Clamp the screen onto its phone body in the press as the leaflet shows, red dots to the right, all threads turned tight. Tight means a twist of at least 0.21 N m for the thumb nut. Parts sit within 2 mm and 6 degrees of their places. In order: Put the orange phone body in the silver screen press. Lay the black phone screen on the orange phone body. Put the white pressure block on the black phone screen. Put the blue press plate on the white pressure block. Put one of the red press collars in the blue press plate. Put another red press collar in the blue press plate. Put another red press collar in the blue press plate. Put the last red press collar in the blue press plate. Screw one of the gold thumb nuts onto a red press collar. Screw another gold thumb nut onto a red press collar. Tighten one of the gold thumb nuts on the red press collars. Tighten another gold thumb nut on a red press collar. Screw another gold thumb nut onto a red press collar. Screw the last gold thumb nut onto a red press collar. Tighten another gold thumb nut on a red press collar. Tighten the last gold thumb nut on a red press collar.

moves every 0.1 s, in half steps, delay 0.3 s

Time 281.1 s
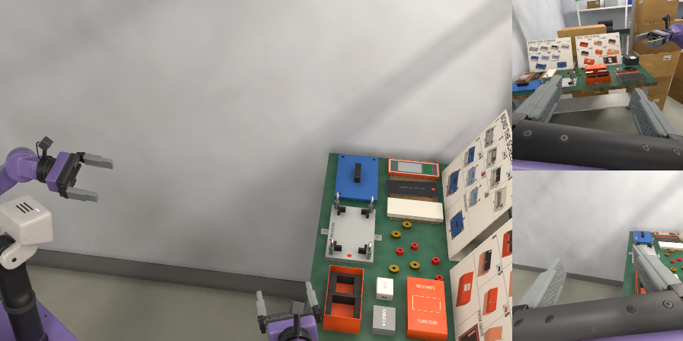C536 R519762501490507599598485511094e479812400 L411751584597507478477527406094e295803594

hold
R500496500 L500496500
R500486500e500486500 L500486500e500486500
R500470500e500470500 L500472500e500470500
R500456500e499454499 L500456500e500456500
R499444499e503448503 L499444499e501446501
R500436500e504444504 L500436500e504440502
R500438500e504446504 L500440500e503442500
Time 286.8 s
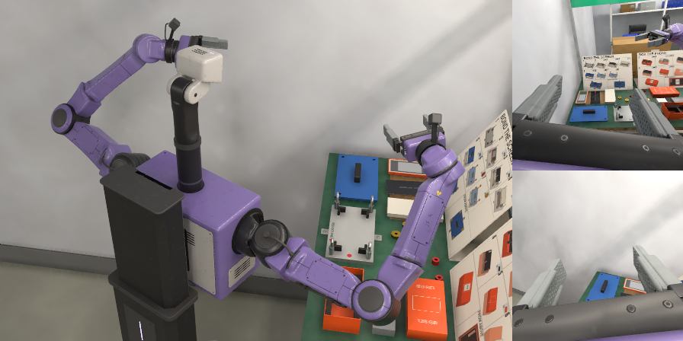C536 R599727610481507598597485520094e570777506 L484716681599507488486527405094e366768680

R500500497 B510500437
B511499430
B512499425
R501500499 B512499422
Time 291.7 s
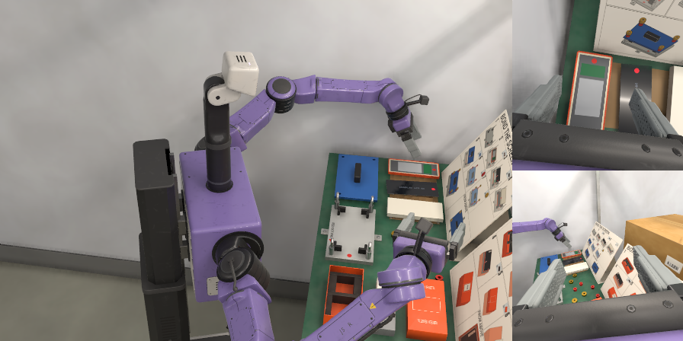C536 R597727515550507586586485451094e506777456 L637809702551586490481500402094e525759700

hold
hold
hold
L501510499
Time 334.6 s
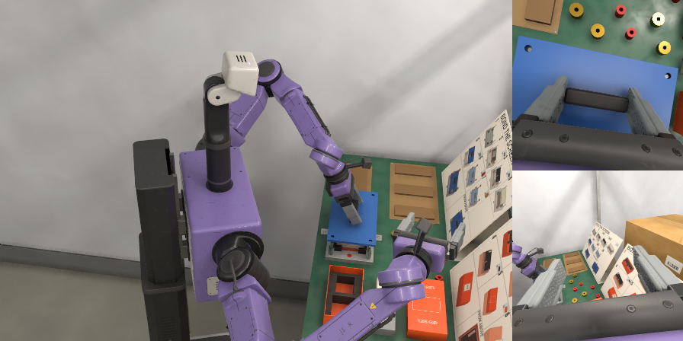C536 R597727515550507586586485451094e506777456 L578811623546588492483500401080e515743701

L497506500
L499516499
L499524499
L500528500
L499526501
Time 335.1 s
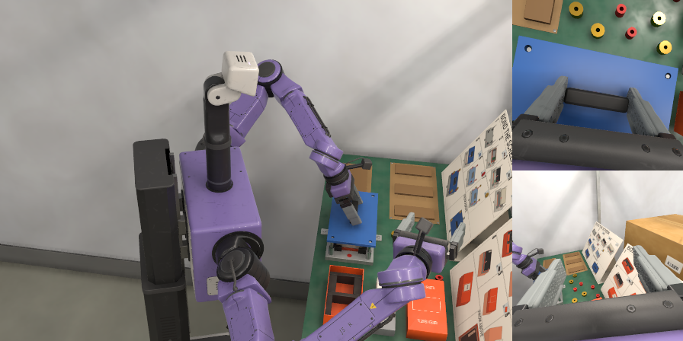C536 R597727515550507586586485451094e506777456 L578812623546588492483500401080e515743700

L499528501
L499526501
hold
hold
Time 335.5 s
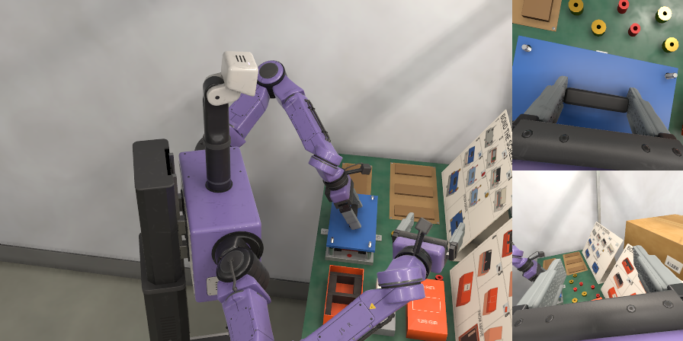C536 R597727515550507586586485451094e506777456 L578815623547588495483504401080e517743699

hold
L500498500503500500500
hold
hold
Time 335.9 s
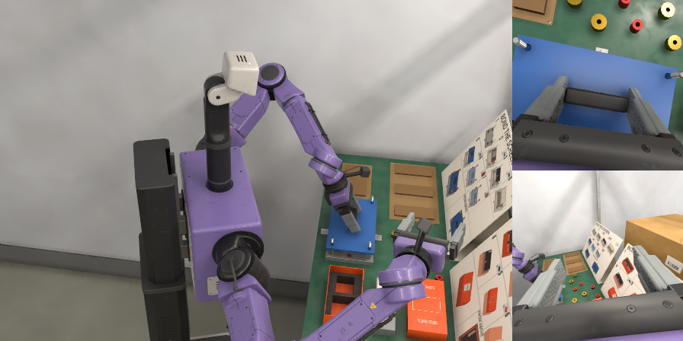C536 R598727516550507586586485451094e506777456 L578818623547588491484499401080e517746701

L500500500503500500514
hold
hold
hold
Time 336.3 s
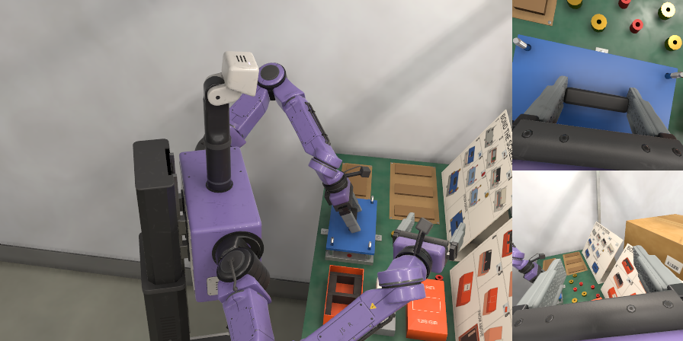C536 R597727515550507586586485451094e506777456 L578818623547588491484499401080e517746701

hold
hold
L500486500
L503468500
L513446496
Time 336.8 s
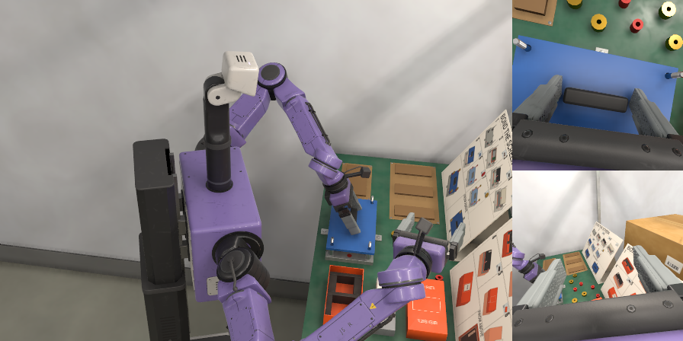C536 R597727515550507586586485451094e506777456 L578818623546588492483500401094e518745700

L527436491499502501460
L560446480500504503460
L589468470500506503460
L611488464501508504473
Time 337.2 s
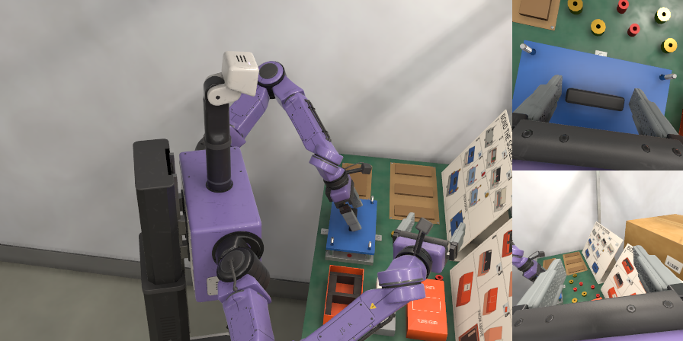C536 R597727515550507586586485451094e506777456 L578814623547588492483500401094e517744700

L616496461500508503500
L616500461500508503500
L615502462500508503500
L609516465501508501500
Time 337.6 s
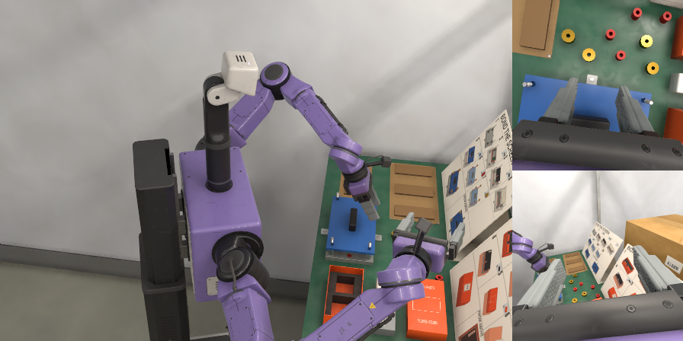C536 R597727515550507586586485451094e506777456 L592806618544589491480500402054e523742693

L599534469501508501500
L567558479
L536572489
L511568498
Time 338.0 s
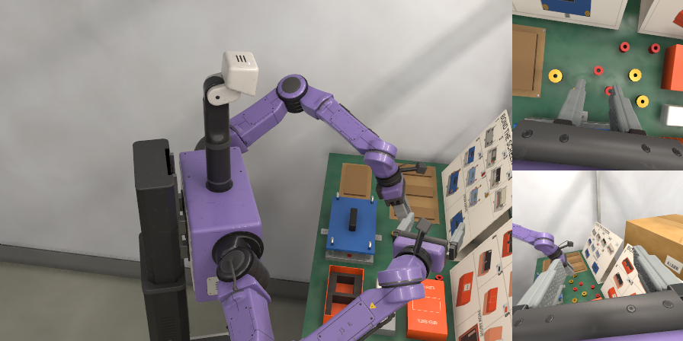C536 R597727515550507586586485451094e506777456 L613807612541591489475500403035e534746679

L503550500
L500528500
L500512500
hold
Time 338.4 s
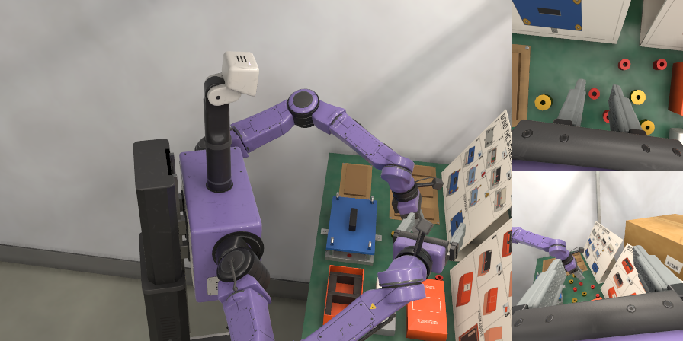C536 R597727515550507586586485451094e506777456 L622818609540591489473500404035e540753673

hold
hold
L499512501
L497524500
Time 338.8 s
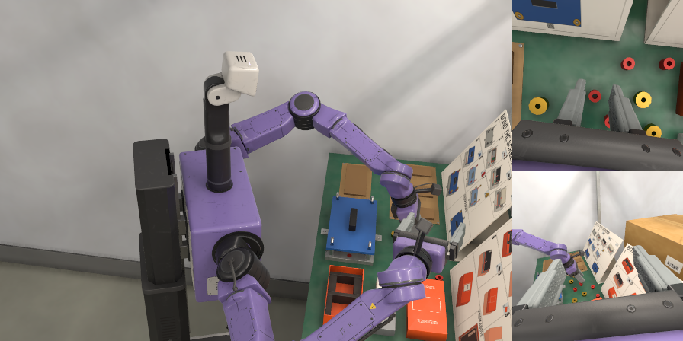C536 R597727515550507586586485451094e506777456 L622821609541591489473500404035e541755673

L497534500
L499536501
L500534500
L500530500
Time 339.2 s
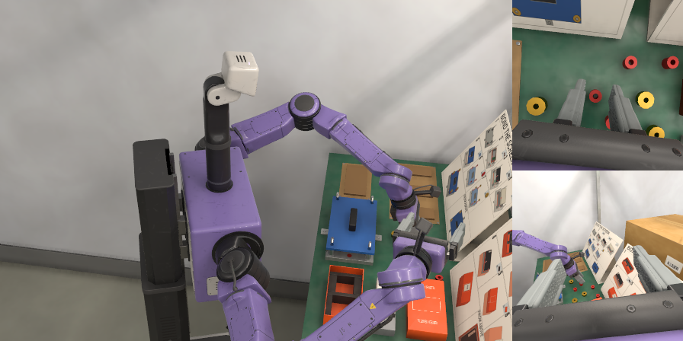C536 R597727515550507586586485451094e506777456 L621824609541591489473500404035e541756673

L500518500
L500508500
hold
hold
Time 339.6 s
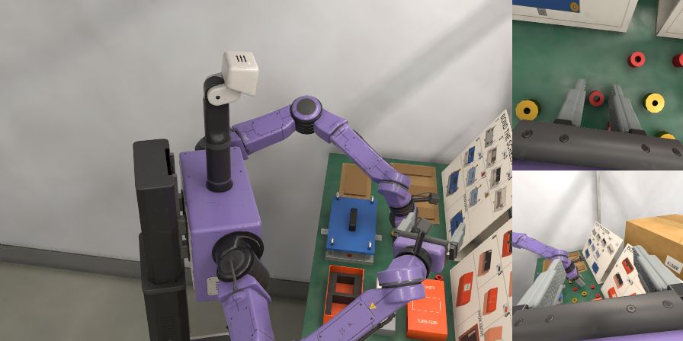C536 R597727515550507586586485451094e506777456 L621830609541591489473500404035e542759673

L500500500500500500466
hold
hold
hold
hold
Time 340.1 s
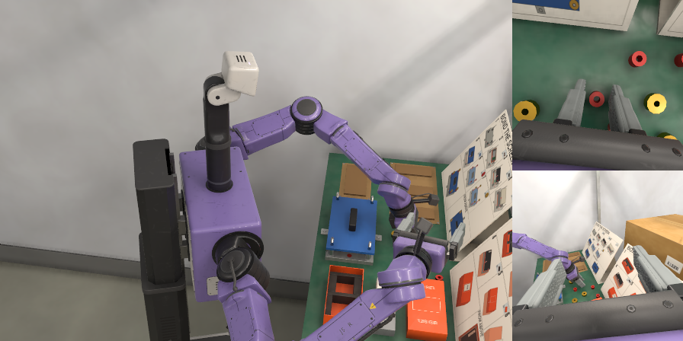C536 R597727515550507586586485451094e506777456 L621831609541591489473500404030e542759673

hold
R505512512497500503460 L499484501
R510526523493498507460 L499466501
R519548542485496511460 L500438500
R529566555478496515473 L499418501
R535584568474496519500 L491402508500498500500
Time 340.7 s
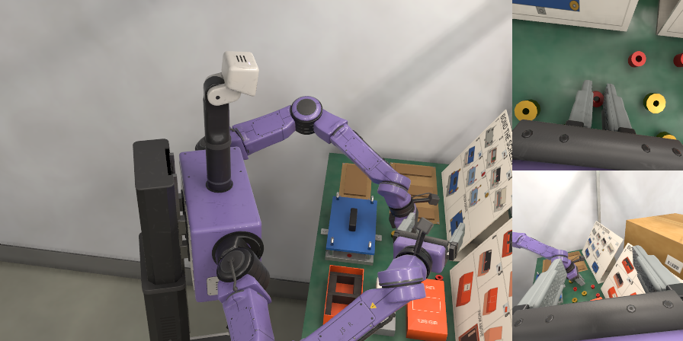C536 R598728516550508586586486451076e506777456 L621829609541591489473500404018e542759673

R538592577471496521500 L478398517499494501500
R539598581471496521500 L450420537500484500500
R539598581468496521500 L422452558501474501500
R539598581468496521500 L403482572501468501500
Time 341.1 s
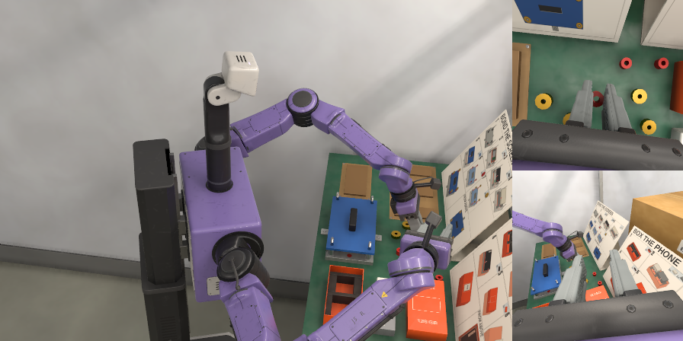C536 R603741526546524585589488455034e511775457 L620815609541590489474500403018e540753674

R539596581468496521500 L398496578500466503500
R540598580467498520500 L396502579500466503500
R540600580468498518500 L396502579500466503500
R539598578468498518500 L396502579501466501500
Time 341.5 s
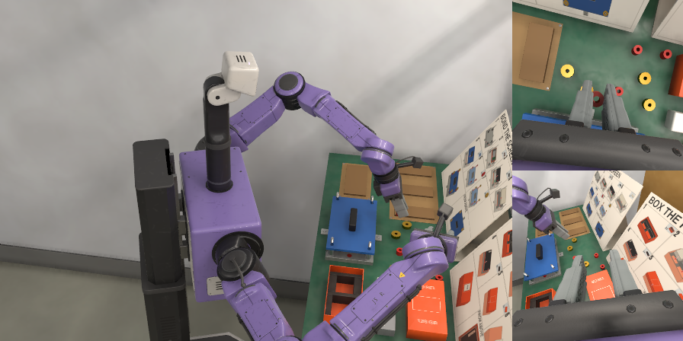C536 R610758541539546580591492460034e521771460 L607806619543590495489500401018e531744684

R539596578468498518500e585484560 L395502578501466501500
R539596578467498517500e585482569 L396502576501464501500
R539596578467498517500 L396504576500464503500
R541594577465500515500 L405504571500468503500
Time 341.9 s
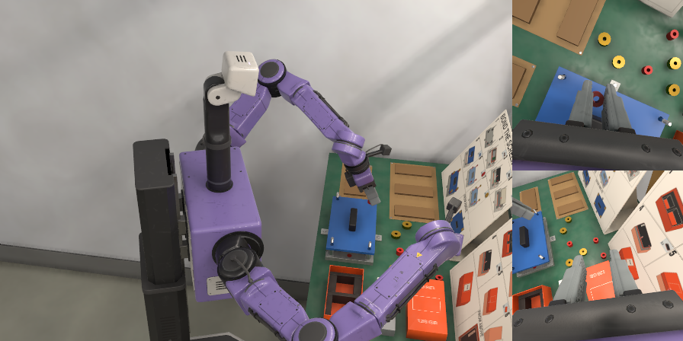C536 R617776555530565570593496463034e535766467 L589806633543590503509499400018e518741697

R539594575465500515500 L418506562501474501500
R538598571468500513500 L443514541501480501500
R534604561473500512500 L468522524
R524606541483500508500 L487520509
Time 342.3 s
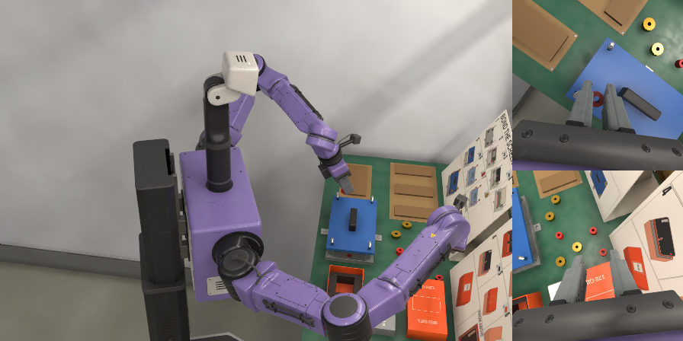C536 R625793569521581554594499465034e550763481 L571806646541590511529499404018e503742707

R513600520490500504500 L494512503501498501500
R504578504
R501554499
R500528500
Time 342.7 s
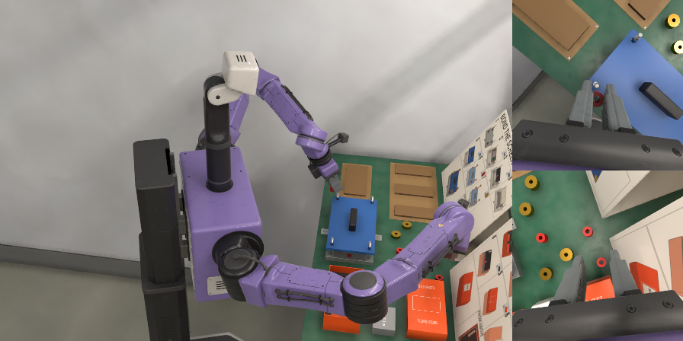C536 R630812579515590541594500466034e561763497 L565809651540591515535500406018e497745711

hold
hold
R499500499
hold
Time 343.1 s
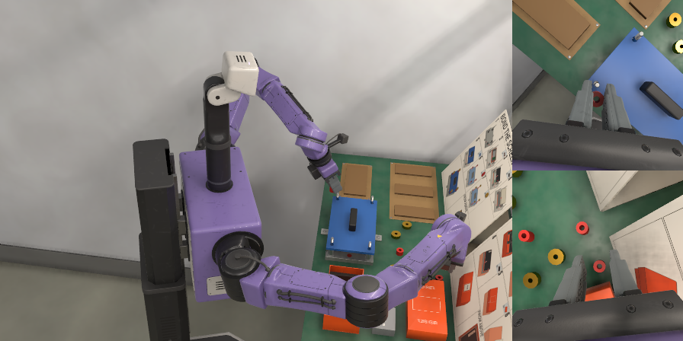C536 R630821579515590540594500466034e562767498 L565809651540591515536500407018e497745711

R500502500
R499512499
R497522500
R497532497
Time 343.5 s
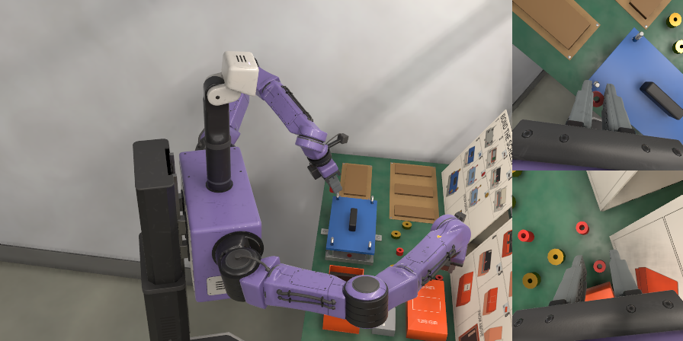C536 R630821579515590540594500466034e562767498 L565809651540591515536500407018e497745711

R499536499
R500536500
R500530500
R500518500
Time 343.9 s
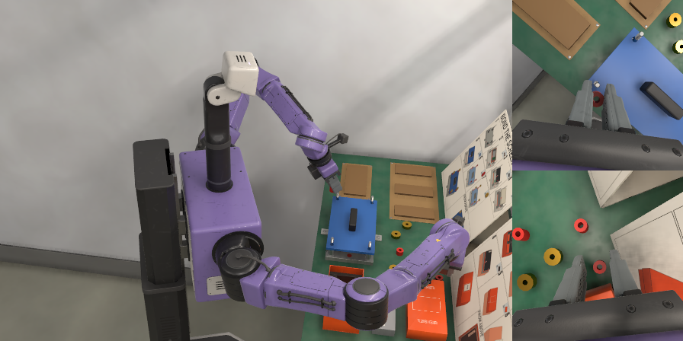C536 R630825579515590540594500466034e562769498 L565809651540591515536500407018e497745711

hold
hold
hold
R500500500500500500466
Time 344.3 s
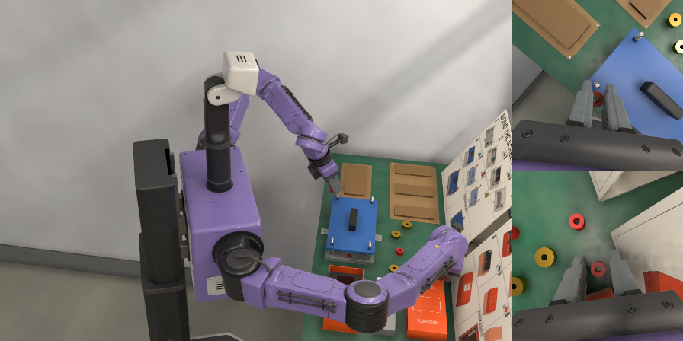C536 R630830579515590540594500466034e562771498 L565809651540591515536500407018e497745711

hold
hold
hold
hold
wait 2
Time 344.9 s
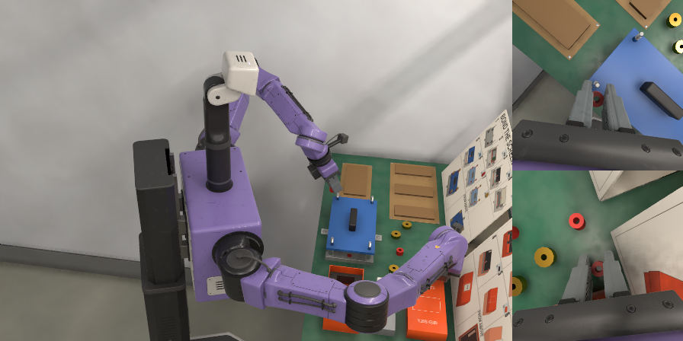C536 R630830579515590541594500466018e562771498 L565809651540591515536500407018e497745711

hold
R500486500
R500470500
R500444500
R497424500
R491406502500502500500
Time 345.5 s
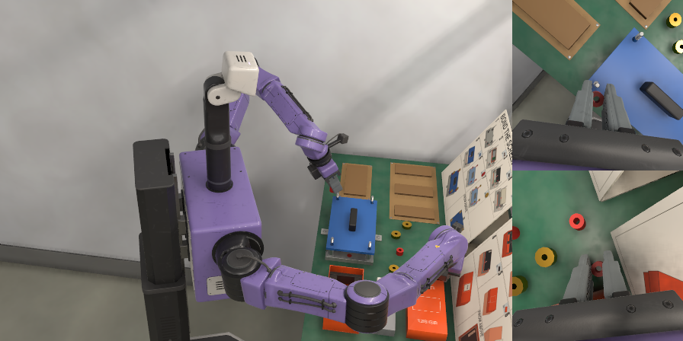C536 R630829579515590541594500466018e562771498 L565809651540591515536500407018e497745711

R481398506500506500500
R455416516500516500500
R425444525500524500500
R402474533499532501500
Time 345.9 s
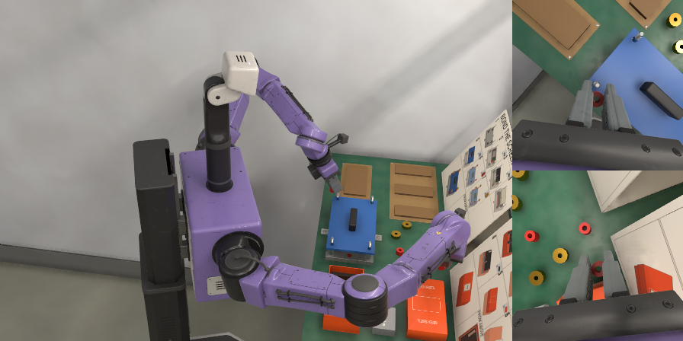C536 R629816579515590541594500465018e562766498 L565809651540591515536500407018e497745711

R394490535500534503500
R389498536501536501500
R389500536501536501500e489484491
R389500536500536500500e496482504
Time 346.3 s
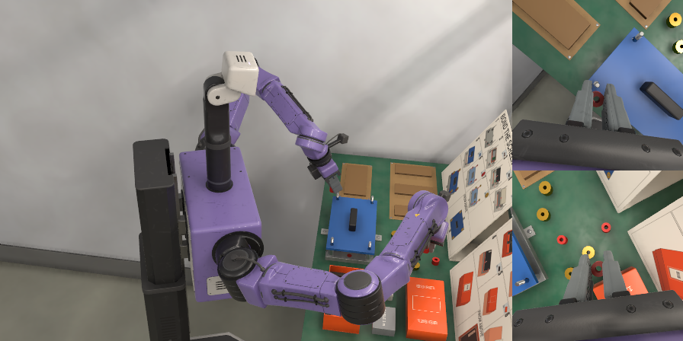C536 R616806584522590537587499451018e558759494 L565809651540591515536500407018e497745711

R392500534499536501500
R401502531499532501500
R417504528500528500500
R444514519501520501500
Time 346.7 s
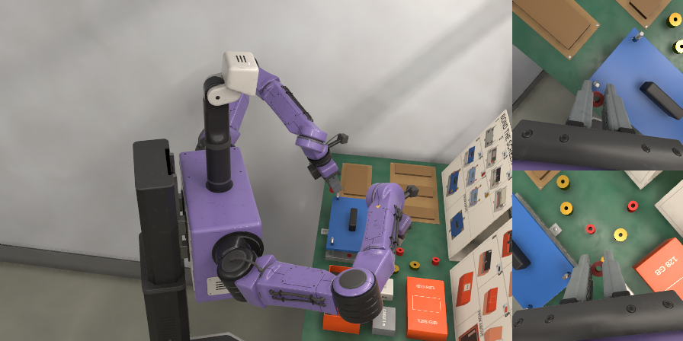C536 R596806590530590532574500433018e556756492 L565809651540591515536500407018e497745711

R468520510
R487518504
hold
hold
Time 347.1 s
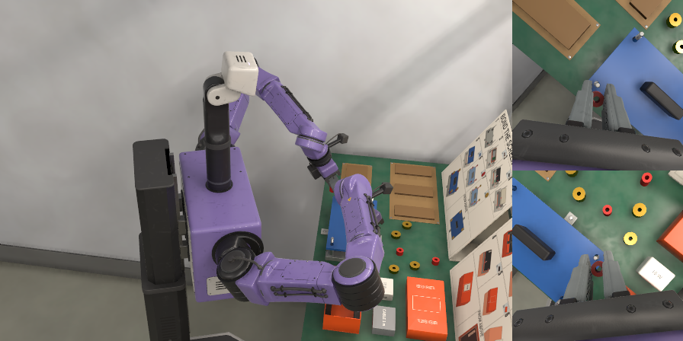C536 R583807594534590527562500422018e556752496 L565809651540591515536500407018e497745711

hold
R508502506 L510502505
R518506514 L521504508
R521510516 L525508510
R518514514 L521512508
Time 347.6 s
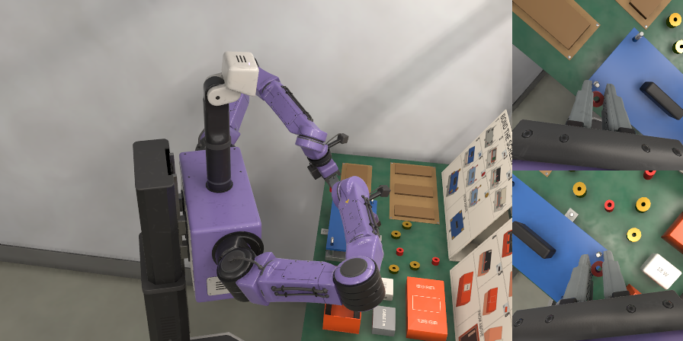C536 R582809595534590527562500421018e557752496 L565809651540591515536500407018e497745711

R508516506 L513514505
R504514502 L504514502
R501512499 L500514500
R500512500 L500512500
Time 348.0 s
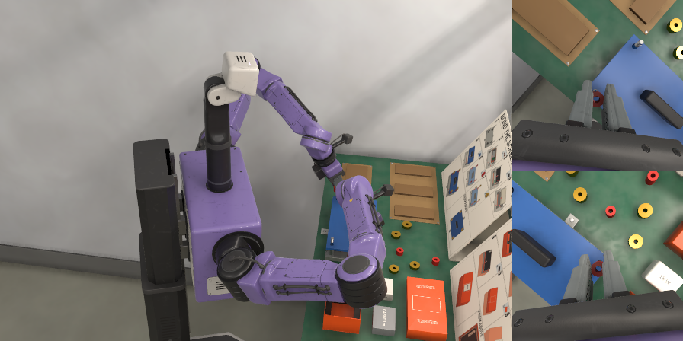C536 R585810597533590527562500421018e559753499 L569811652539591515536500407018e499745711

L500508500
hold
hold
R500500500
